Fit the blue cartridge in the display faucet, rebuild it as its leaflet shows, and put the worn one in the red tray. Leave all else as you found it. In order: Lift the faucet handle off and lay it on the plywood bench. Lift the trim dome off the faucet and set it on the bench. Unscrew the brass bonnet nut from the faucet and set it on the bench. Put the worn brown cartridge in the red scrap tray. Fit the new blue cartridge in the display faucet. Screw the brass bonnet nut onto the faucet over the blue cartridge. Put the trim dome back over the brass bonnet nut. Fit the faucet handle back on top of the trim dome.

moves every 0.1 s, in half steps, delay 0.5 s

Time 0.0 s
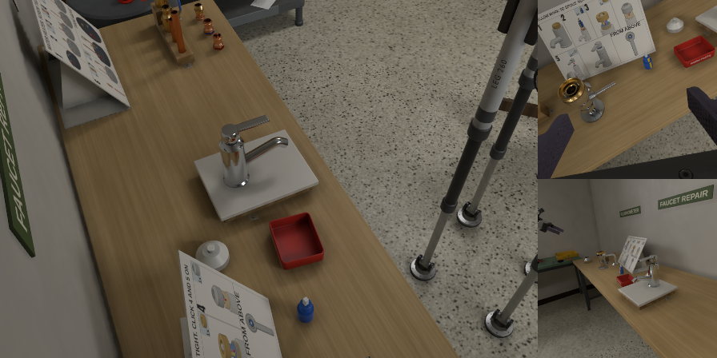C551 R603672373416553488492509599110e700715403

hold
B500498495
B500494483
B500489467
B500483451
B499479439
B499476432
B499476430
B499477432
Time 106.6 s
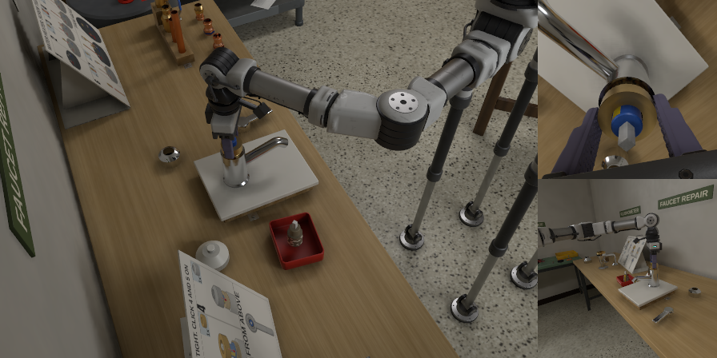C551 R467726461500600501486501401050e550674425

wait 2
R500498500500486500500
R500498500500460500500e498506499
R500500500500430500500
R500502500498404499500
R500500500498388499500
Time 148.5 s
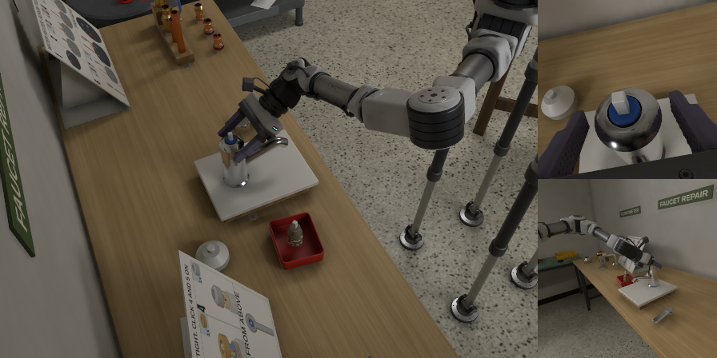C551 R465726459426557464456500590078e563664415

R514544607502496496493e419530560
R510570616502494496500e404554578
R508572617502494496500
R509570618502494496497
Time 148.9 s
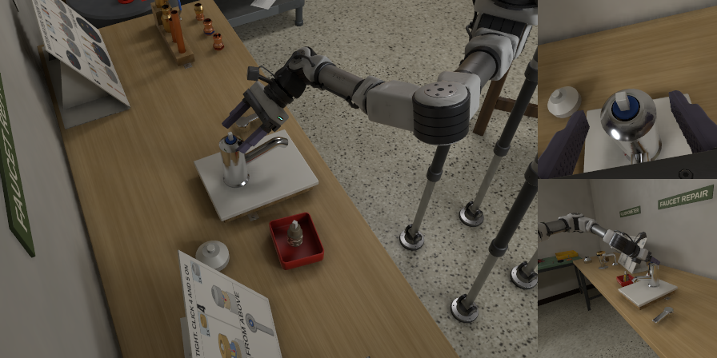C551 R469719463426557464456500590078e564660415

R510568616501496498495
R510570611501496498500
R506572601501496498500e444520608
R499568567501496498500
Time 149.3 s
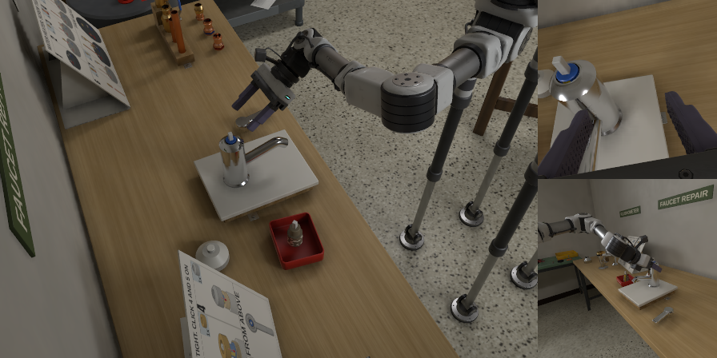C551 R473725483429559463453500588071e550664426

R493558532
R495538507
R497516501
hold
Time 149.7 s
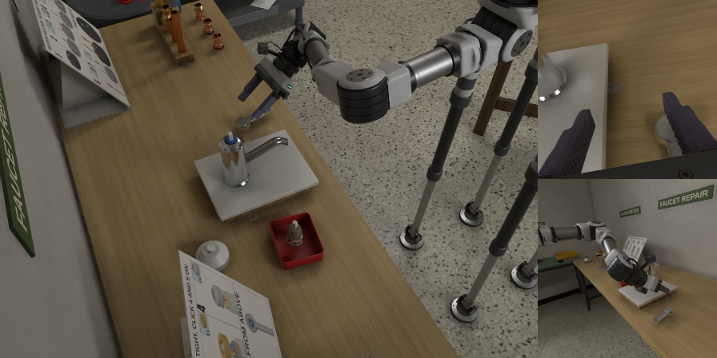C551 R475739506431561460450500587066e535677446

R500500500
hold
hold
hold
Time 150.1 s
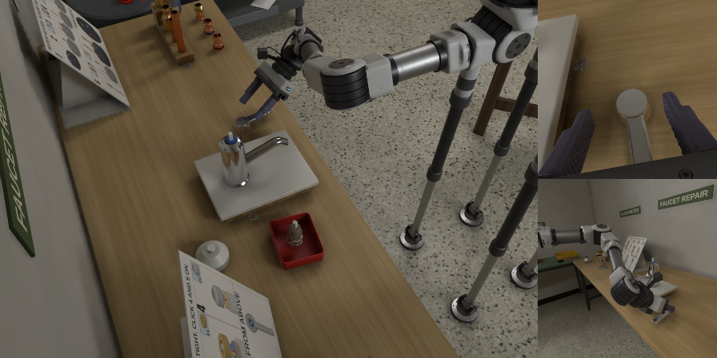C551 R474751515432561459448500586066e529680458

R498498499
hold
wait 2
R488520493
R473540486501498498500
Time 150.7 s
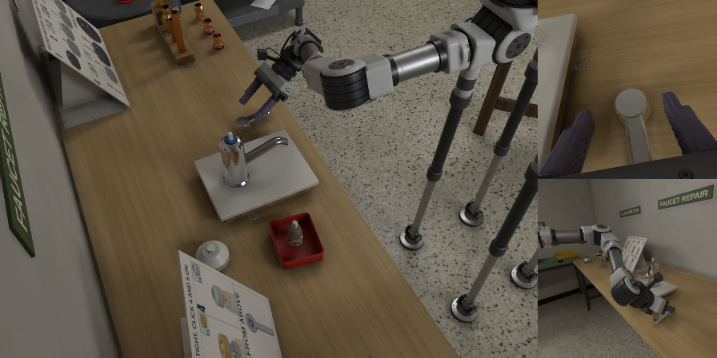C551 R474751515432561459449500586066e529680457

R467552481
R470546484500498500500
R482530490
hold
hold
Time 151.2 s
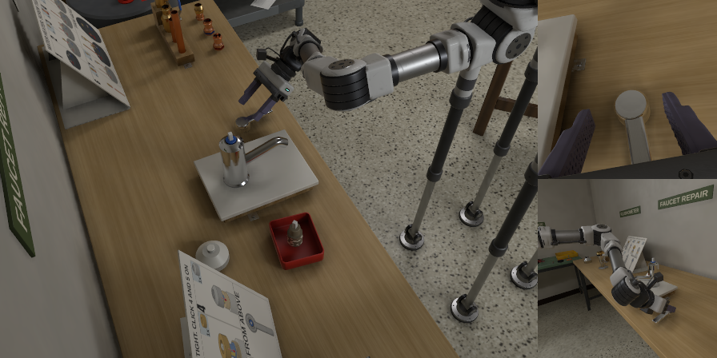C551 R473752515432561459449500586066e529681457

R500498500500500500460
R500500500500500500460
R500500500500500500460
R500500500500500500460
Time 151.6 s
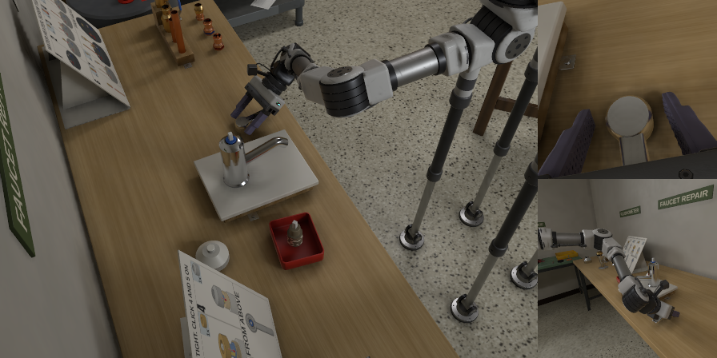C551 R467761511433562458447500585066e530686458

R500500500500500500460
R500500500500500500490
R500500500500500500490
R500500500500500500490
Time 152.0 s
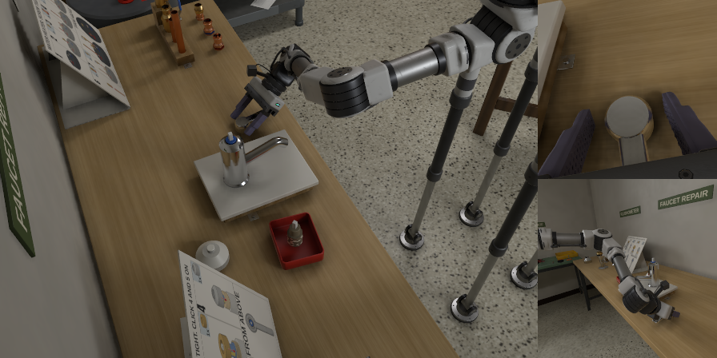C551 R467761511433562458447500585053e530686458

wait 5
R500474500
R498446499
R498414490
R499402478500502500500e510432463
R498392460
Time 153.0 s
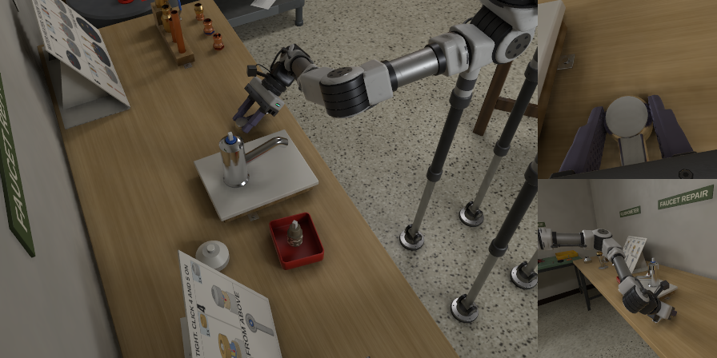C551 R467761511433562458447500585041e530686458

R496390446500504500500
R495392432500504500500
R494396425500506500500
R494402419500506500500
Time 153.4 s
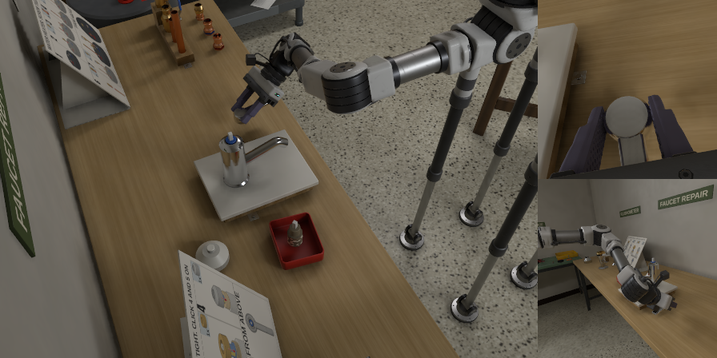C551 R467749510433562459447500585041e530681456

R496410411500508500500
R496422400500508500500e581444424
R495434391500508500500
R495452387500508500500
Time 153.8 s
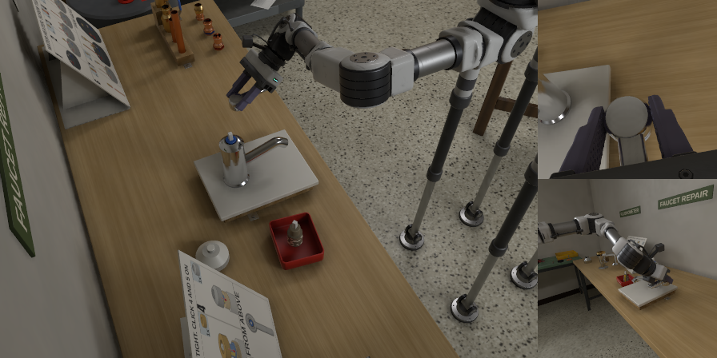C551 R466725497432562461451500587041e539662440

R495474391500508500500
R497504418500506500500
R498524451499504502500
R500524480
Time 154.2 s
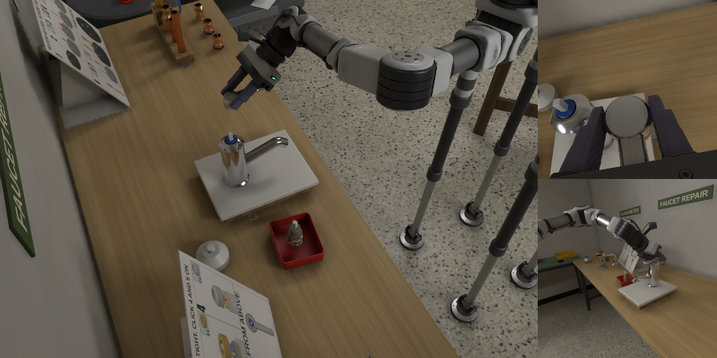C551 R466710480430562465455500589041e550654428

R501512494
hold
hold
hold
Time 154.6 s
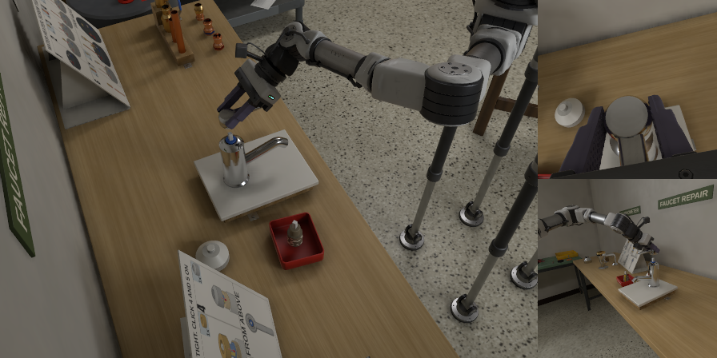C551 R465707461428562468460500592041e567650416

R500512500500502500500
R500524500e499508497
R500534500e494514499
R499532502e494514499
R498526499
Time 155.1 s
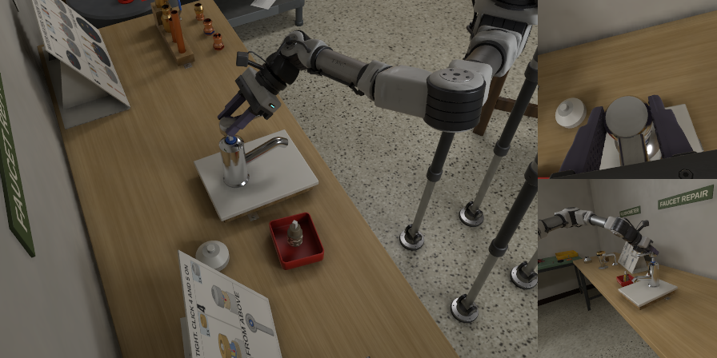C551 R465709460428562468460500592041e568653414

hold
hold
hold
hold
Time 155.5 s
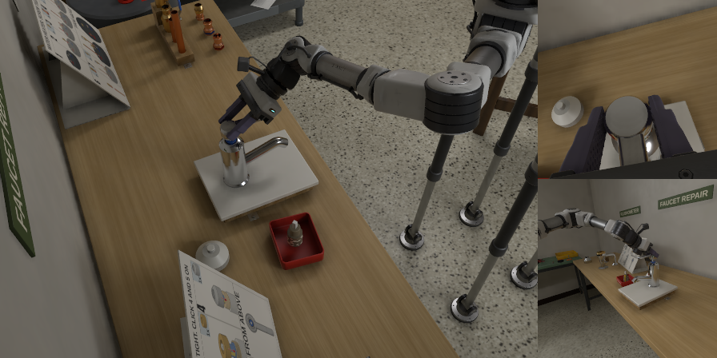C551 R465713460428562469461500592041e567654414

R497510501
R497518501
R497526501
R497532501
R497534501
hold
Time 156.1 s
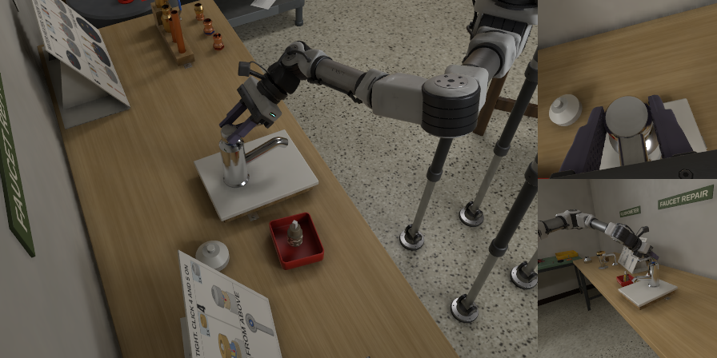C551 R465715460427561469461500592041e567656414

hold
R497524501
R497514501
R497504501
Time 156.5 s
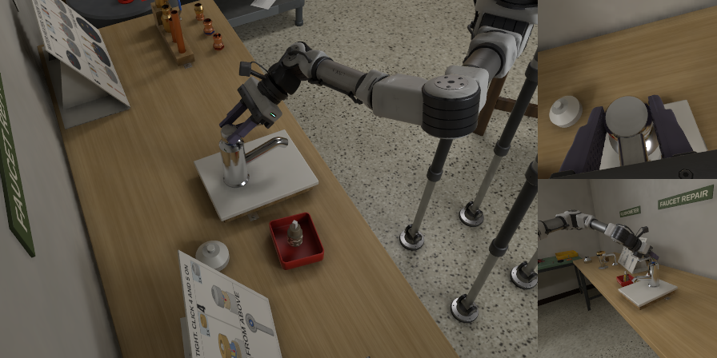C551 R465715460426560468461500592041e567657414

R497496501
R497494501
hold
hold
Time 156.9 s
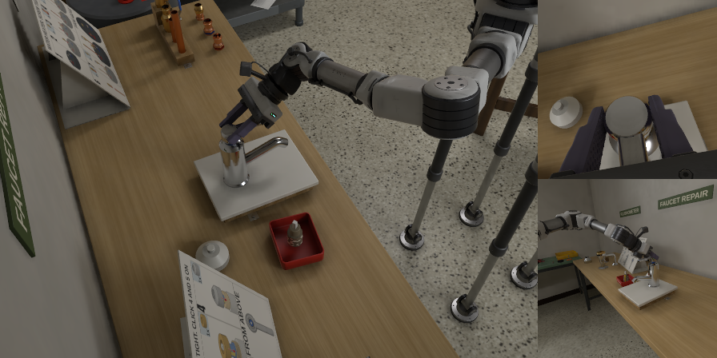C551 R465715460426559468461500592041e567657414

R499496502
R500498500500500500521
hold
hold
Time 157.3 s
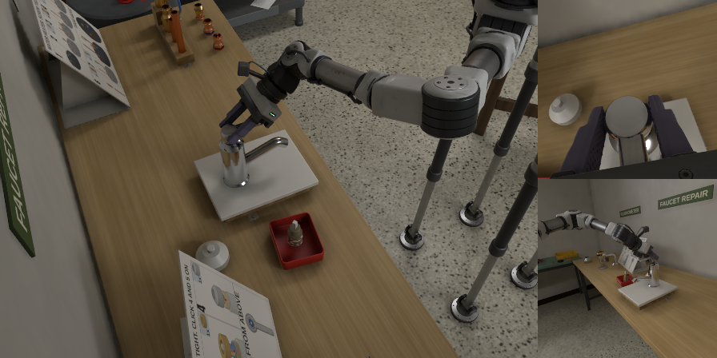C551 R465715460428562469461500592041e567656414

hold
hold
R500502500
hold
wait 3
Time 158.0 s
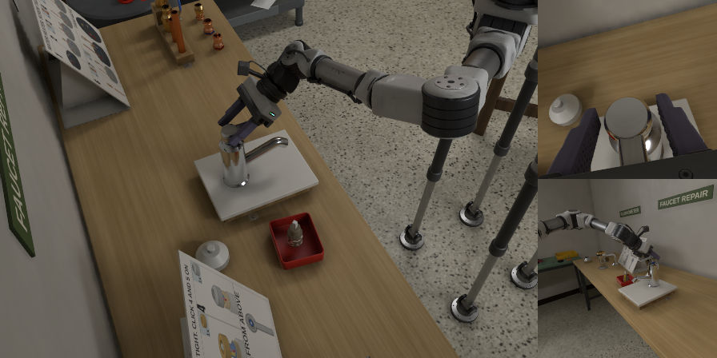C551 R465715460428562469461500592061e567656414

hold
R502502501
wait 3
R511480505500500500503
R522458510500500500509e516466498
R536434513e527450499
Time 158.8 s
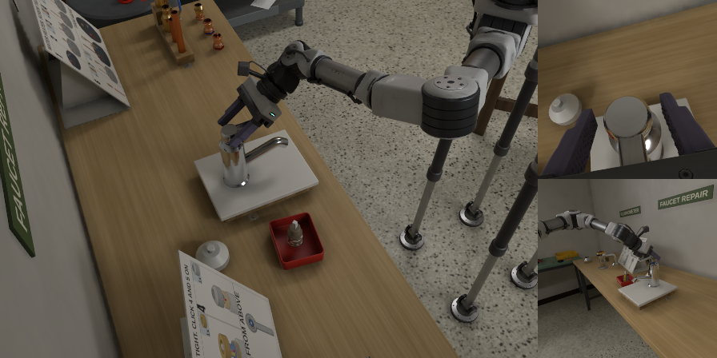C551 R465715460428562469461500592062e567656414

R543422517502500501515e531452498
R548416521e533480488
R547416518500500500504e529486489
R539432515e523486493
R529446513e515490496
